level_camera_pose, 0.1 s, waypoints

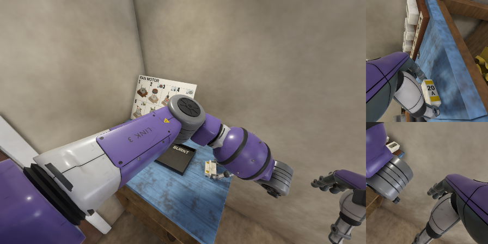R 312 304 113, 0 100 0, 52 0 85, 96, tips 15 -12 123, 21 106 124, 4 106 125, -13 107 122. L 132 448 308, -70 70 12, -17 0 -99, 35, tips 15 -12 125, 15 -81 126, 6 -44 74, -10 -41 66. Base. Head 31 35. Camera 1287, 0 57 82, 100 0 0
R578576278500600500552500585096t500500500i500500500m500500500r500500500 L533612327430570512483500401035t500500500i500500500m500500500r500500500 B500500500 E500500

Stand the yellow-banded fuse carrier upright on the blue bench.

L533612327430570512483500401019t501476496i503527495m500500497r500500497 B500500501 E495504
